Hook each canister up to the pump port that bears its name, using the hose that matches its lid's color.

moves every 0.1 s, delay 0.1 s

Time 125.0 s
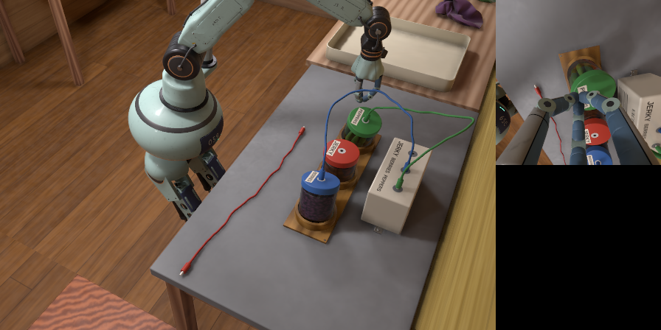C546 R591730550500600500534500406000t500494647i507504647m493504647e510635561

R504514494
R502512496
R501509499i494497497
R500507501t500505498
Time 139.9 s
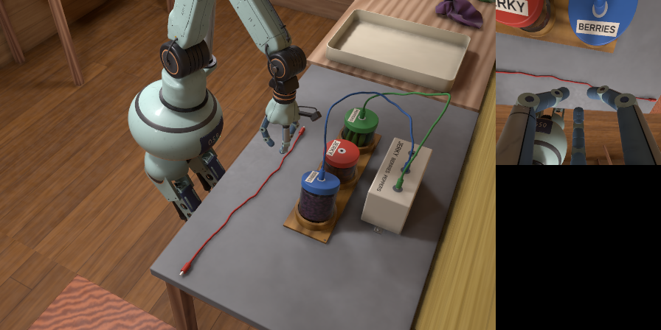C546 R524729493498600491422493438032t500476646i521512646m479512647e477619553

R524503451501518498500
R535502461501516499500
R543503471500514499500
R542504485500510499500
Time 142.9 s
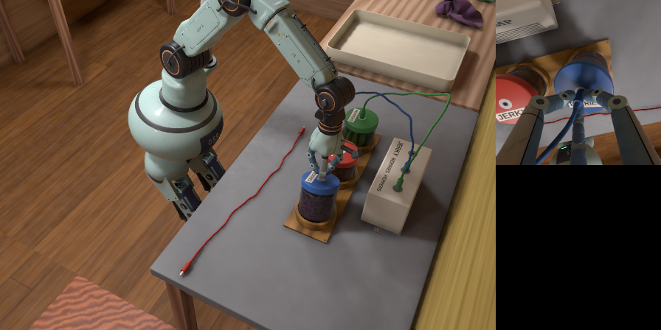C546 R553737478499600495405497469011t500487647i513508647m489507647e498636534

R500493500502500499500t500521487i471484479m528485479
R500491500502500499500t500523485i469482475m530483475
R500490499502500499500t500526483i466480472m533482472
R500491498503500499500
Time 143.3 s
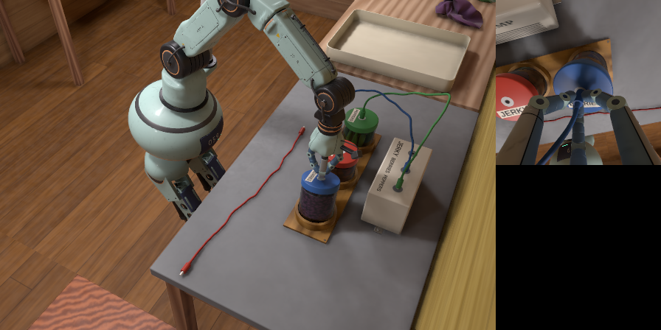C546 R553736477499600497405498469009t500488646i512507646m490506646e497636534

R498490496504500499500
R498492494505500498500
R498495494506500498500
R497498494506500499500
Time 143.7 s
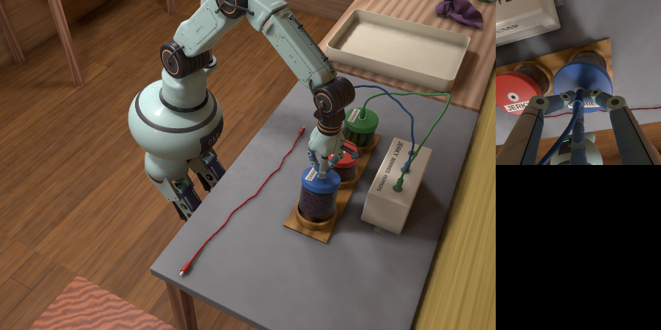C546 R552733476501600503405502469009t500488646i512507647m490506646e497636532

R498499494505500499500
R498499494504500499500
R498501495504500499500
R498501495504500499500
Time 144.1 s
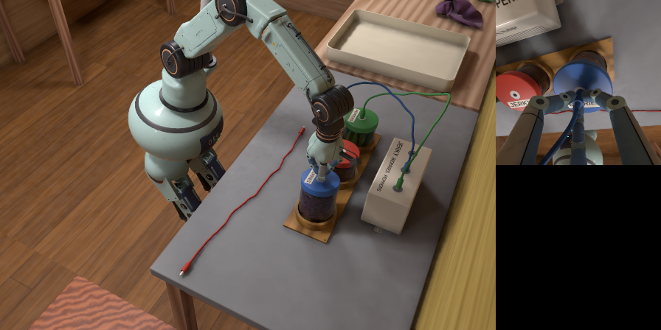C546 R552733473503599511405506469009t500488646i512507647m490506646e497639528

R499501497503500499500
R499500497502500499500
hold
hold
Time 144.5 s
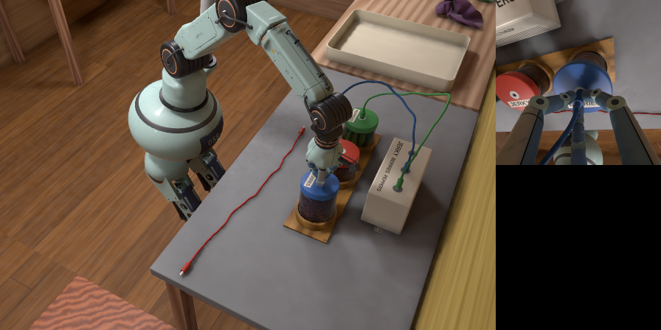C546 R551735471504599515405509470009t500488646i512507647m490506646e497642525

hold
hold
hold
hold
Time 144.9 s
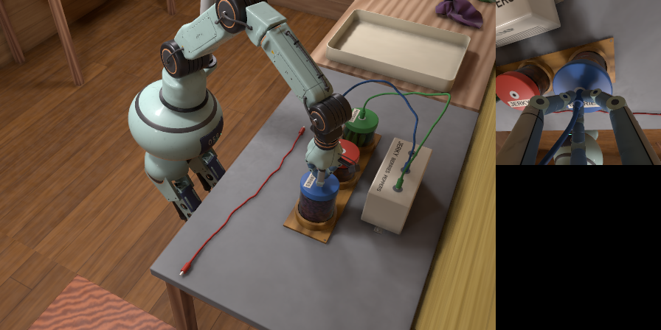C546 R551735471504599516405509470009t500488646i512507647m490506646e497642524

hold
R499500499501500500500
R499501498
R499502498502500499500
R499502498502500499500
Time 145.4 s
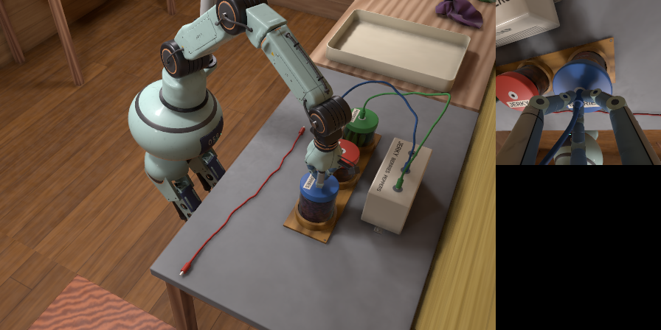C546 R551736471505598517405510470009t500488646i512507647m490506646e497643524

R499503498502500499500t500525483i466481471m533483472
R499503498
R499502498502500500500
R499502499
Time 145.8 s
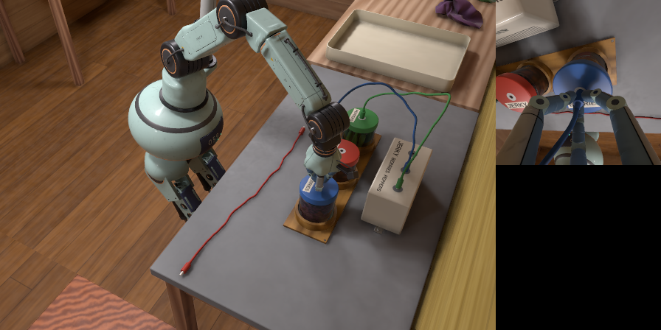C546 R551738470506598519405511470009t500488646i512507647m490506646e498644522

R499502499
R500502500
R500502500
R499504501
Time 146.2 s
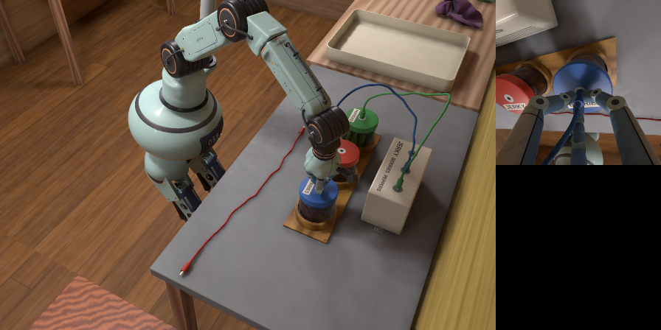C546 R551740469506598520405512470009t500488645i512507647m490506646e498646521

R499506501501500500500
R499507501
hold
hold
R500502502
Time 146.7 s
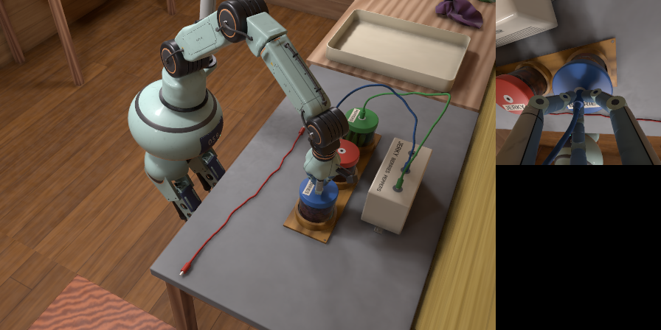C546 R551740469506598520405512470009t500488645i512507646m490506646e498646520

R500499502
R499498502
hold
hold
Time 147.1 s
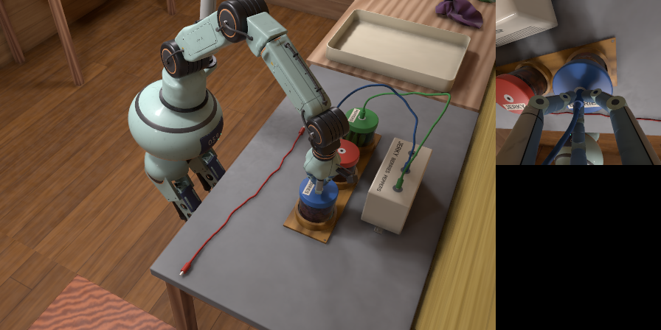C546 R551740469506598521405512470009t500488645i512507646m490506646e498646520

R500499501
hold
hold
hold
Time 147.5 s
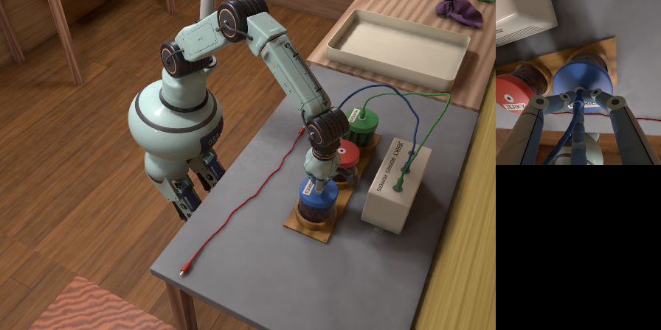C546 R551740469506598521405512470009t500488645i512507646m490506646e498646520

hold
hold
hold
hold
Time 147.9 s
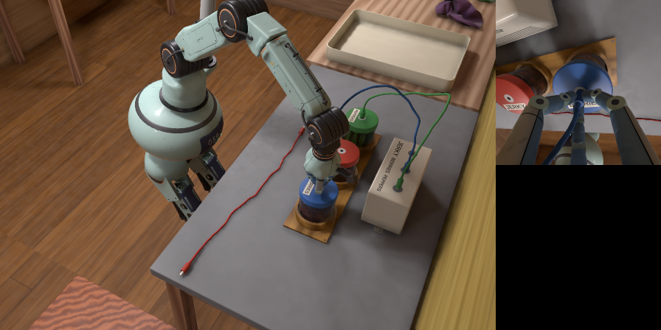C546 R551740469506598521405512470009t500488645i512507646m490506646e498646520

hold
hold
hold
hold
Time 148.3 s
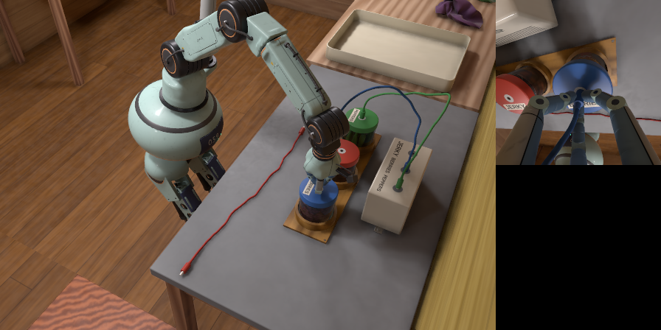C546 R551740469506598521405512470009t500488645i512507646m490506646e498646520

hold
Rt500524485i465482471m534484472
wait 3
R499501501t500514493i479489487m521490487
Rt500501499i498499499m502499499
Rt500498500i501501500m498501500
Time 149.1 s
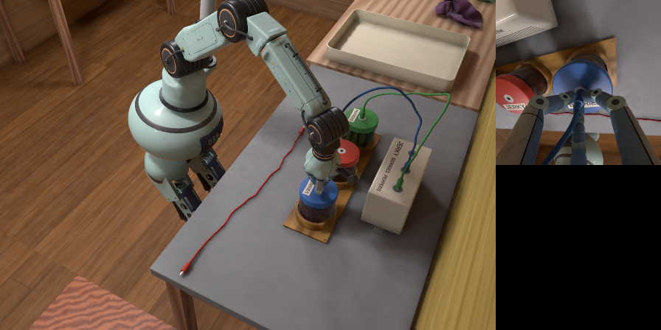C546 R551740469506598521405512470011t500487646i513508647m490507646e498646520

R500501501500500500500t500497500i502502500m497502500
Rt500492500i506504500m492505500
Rt500491500i507504499m492505500
Rt500494500m494503500
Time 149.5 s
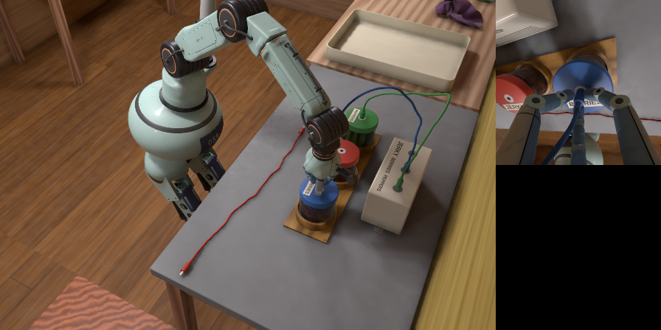C546 R551740470506598521405512470022t500481646i517510647m485510646e498646520

Ri502501500
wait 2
R500499500t500500501
R500498500
R500496500
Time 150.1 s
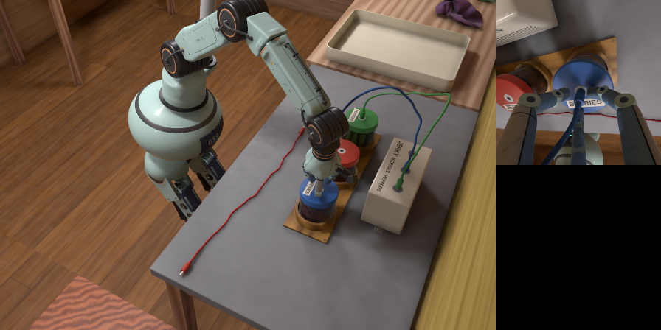C546 R551740470506598521405512470030t500477646i521512647m481512646e498646520

R499493499
R496490495
R491487488
R481485485
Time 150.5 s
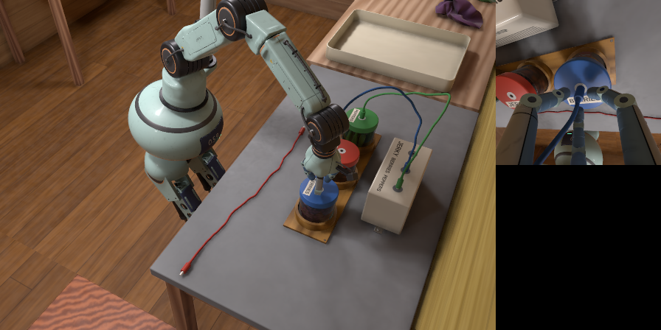C546 R549736468506598521405512470030t500477647i521512647m481512646e497645520

R468485487501498499500
R459487497502496497500
R456490514503494495500t500502499
R462493529504492493500
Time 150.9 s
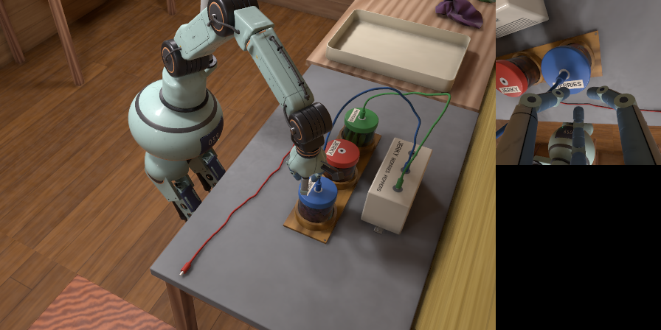C546 R535730465508597523407516467030t500477647i521512647m481512646e488638522

R471496541505490493500
R481499547505490493500
R489501551505490492500
R496503552505490492500
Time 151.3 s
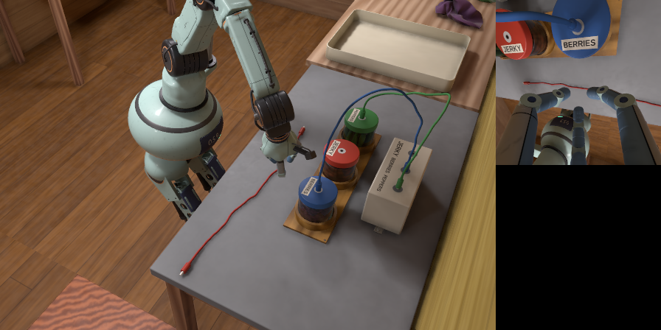C546 R525729481515594529414527457030t500477647i521512647m481512646e481629531

R501505554505490493500
R505506554505490493500
R508507552505490492500
R513508550505489492500
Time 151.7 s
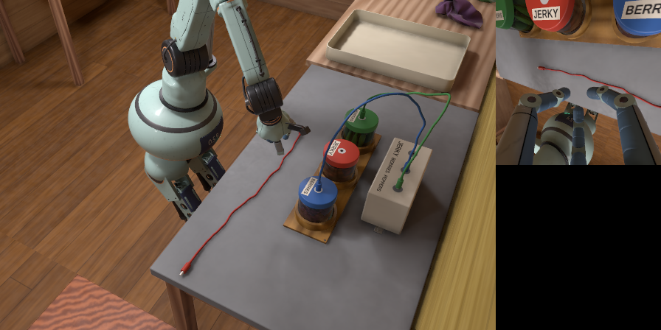C546 R524731504521590538425540447030t500477647i521512647m481512646e478623542

R518510548505490492500
R523513547505490491500
R528516542505490491500
R532519539505490492500
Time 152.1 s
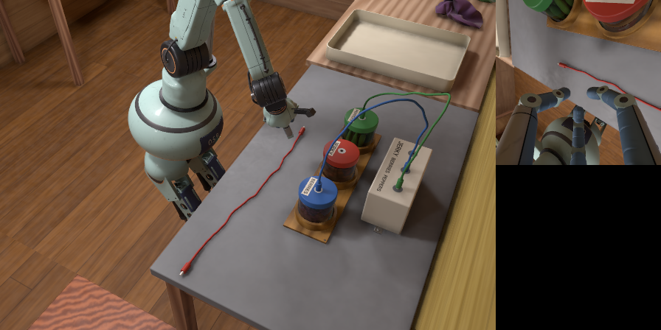C546 R532735526526585547440552439030t500477647i521512647m481512646e479622547

R535522536506490492500
R534526533505490491500
R529530530505490491500
R523531527504491492500
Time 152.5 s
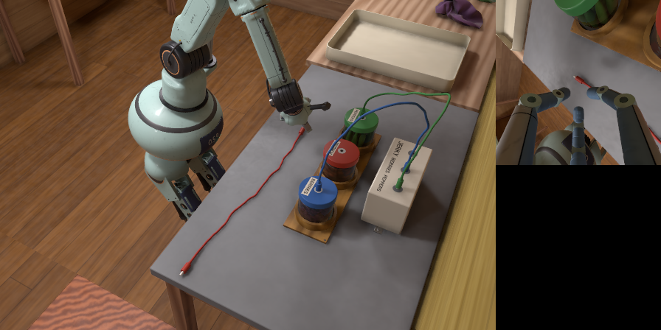C546 R546744542527578557456563435030t500477647i521512647m481512646e490627543

R515529521504493493500
R508526517503495495500
R503521513502497497500
R500516509501498498500
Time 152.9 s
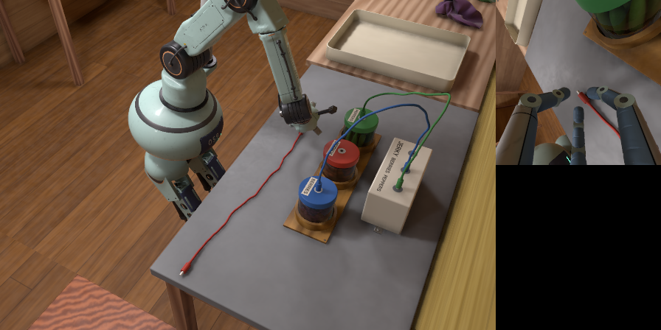C546 R553756552527572564470570435030t500477647i521512647m481512646e502636538

R499511506
R500506503
hold
hold
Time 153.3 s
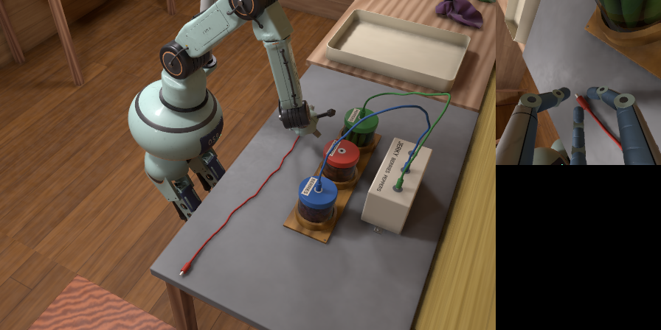C546 R553761555527571565473571435030t500477647i521512647m481512646e505639537

R500500500
hold
R498503502
R493510505500502500500
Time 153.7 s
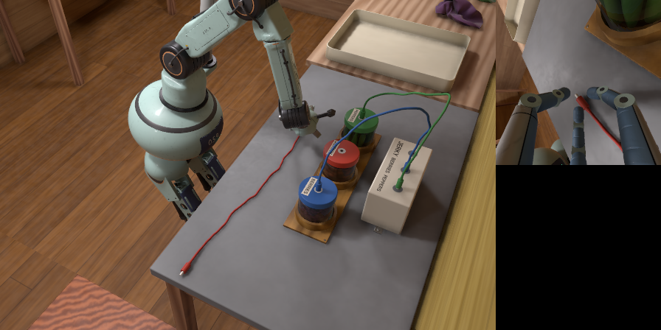C546 R553762555528571565472571435030t500477647i521512647m481512646e505639537

R490515507500503500500
R490517507500502500500
R492516506500501500500
R496511504
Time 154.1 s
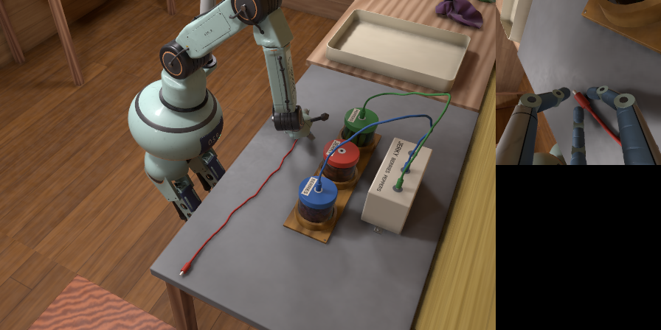C546 R549768558530571564471571436030t500477647i521512647m481512646e507642535

R498507502
hold
Ri499502501
Ri499504501m498503502
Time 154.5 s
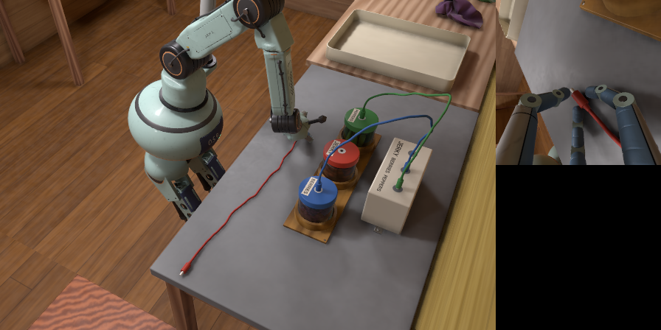C546 R548770558530571564470571436028t500477647i521509646m482509645e508644534

hold
Ri499505501m497504502
Rt500507500i490497500m510496499
Ri489497499m509497500
Ri492498499
Ri494500499m505500500
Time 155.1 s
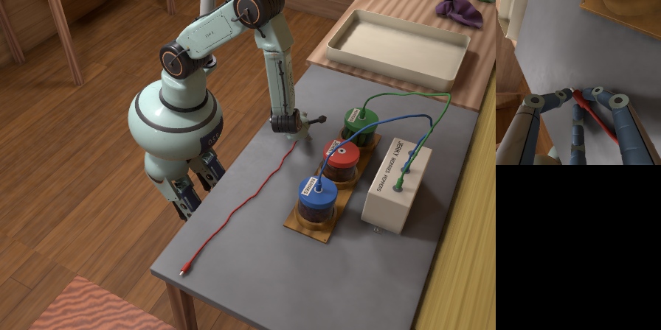C546 R548771558530571564470571436016t500482647i515506646m486507646e508644534

Rt500501500
hold
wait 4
Ri485494493m515493493
hold
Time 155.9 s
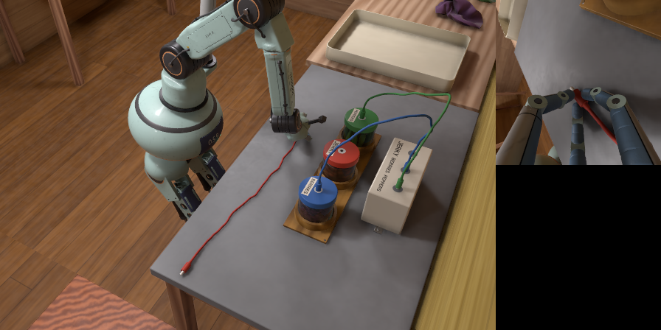C546 R548771558530571564470571436013t500485647i514505647m487505647e508644534

Ri485496493m515495493
Ri485498494m514498494
hold
Rt500501499
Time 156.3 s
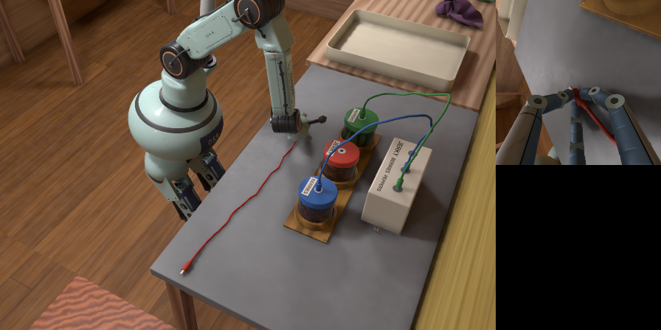C546 R548771559530571564470571436012t500484647i514503647m488503647e508644534

hold
hold
hold
R500498499
R500494499499500500500
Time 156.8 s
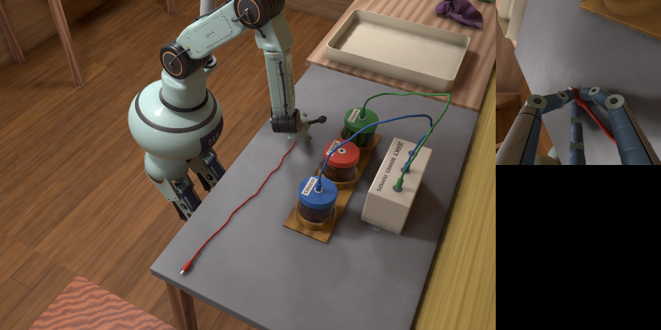C546 R548771558530571564470571436012t500484646i514503647m488503647e508644534

R501488499497500499500
R501482499494499498500
R501476498489497497500
R502473496485496496500
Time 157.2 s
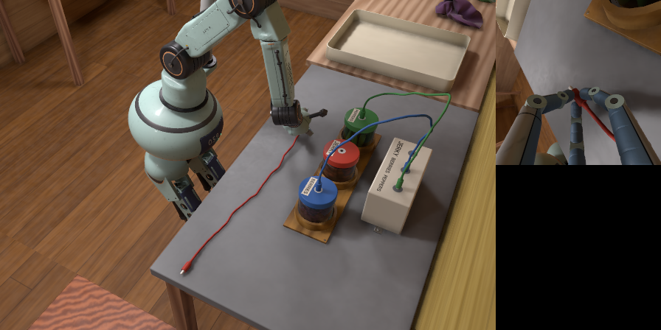C546 R548765558531574560472567431012t500484646i514503647m488503647e505639538

R504472495483495496500
R504473493483495496500
R505474492483495496500
R505475490483495497500
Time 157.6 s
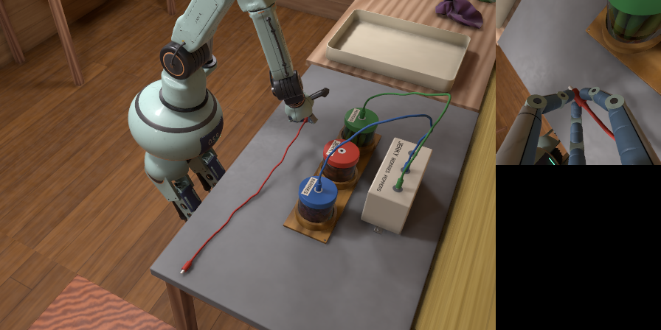C546 R550753555532585541482549415012t500485646i514503647m487503647e493626550

R506476489483494497500
R507477488483494498500
R507479487482495498500
R507480486482494498500
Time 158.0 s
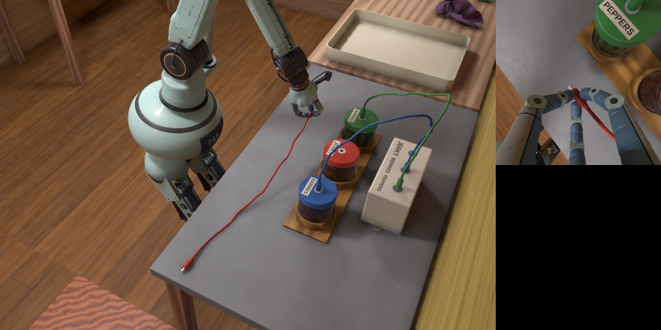C546 R552743549533592521491525404012t500485646i513503647m487503647e482620559

R508480485483494499500
R509481483483494499500
R509483482482494500500
R509484482482494500500
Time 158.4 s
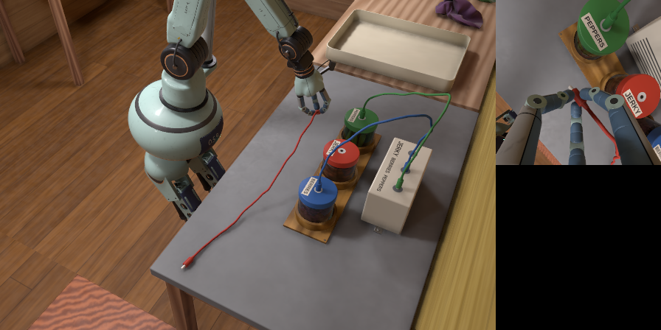C546 R556734540533594497501496400012t500485646i513503647m487503647e474617564

R510484481482494501500
R510486481482494501500
R510488480482494501500
R510490479482495502500
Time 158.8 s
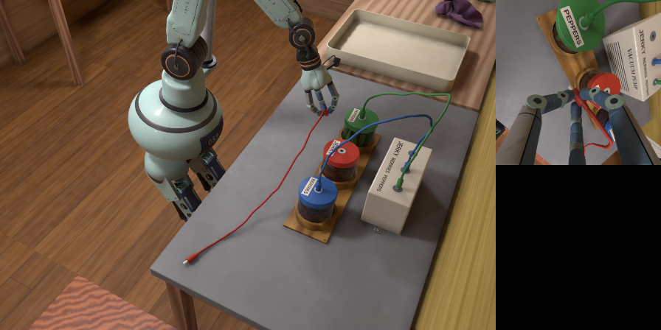C546 R560728533534591478509473404012t500485646i513503647m487503647e474616565

R511492477482495503500
R511493477482494503500
R511497477482494503500
R511499477482495503500
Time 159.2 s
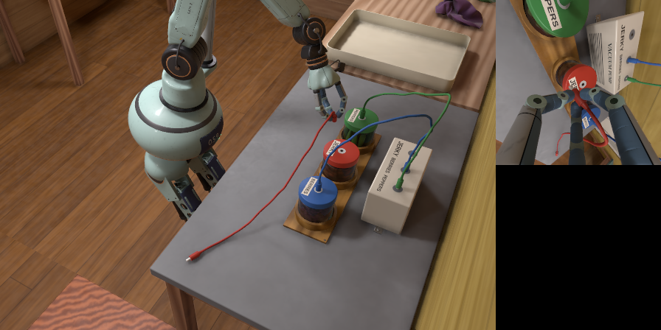C546 R564725522532584457518450415012t500485646i513504647m487503647e477617564

R511504478482496504500
R510509480483496504500
R509515484486496503500
R506518488489497502500
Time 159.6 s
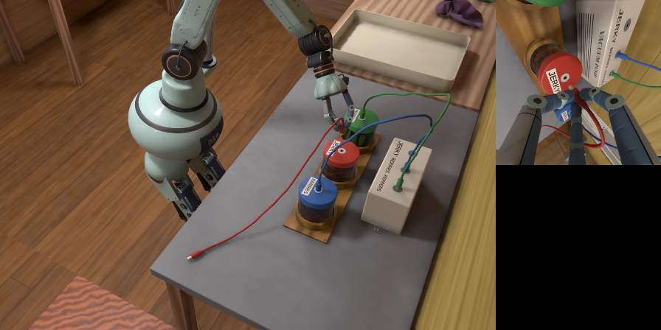C546 R569727512531573439527432432012t500485646i513504647m487503647e486621563

R503516492493498501500
R502512496
hold
R500502500
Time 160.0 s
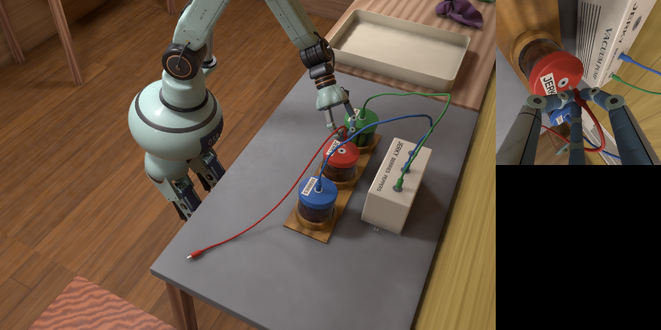C546 R571733509532568434529427438012t500485646i513504647m487503647e494625561

hold
hold
hold
hold
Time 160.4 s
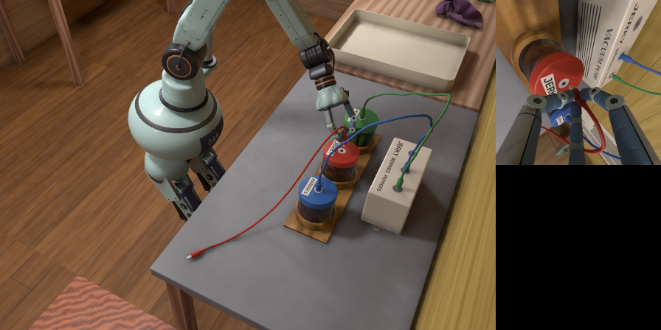C546 R571733509532568434529427438012t500485646i513504647m487503647e495625561

R499504499498500504500
R498509498497500508500
R499510499498500506500
R500508500
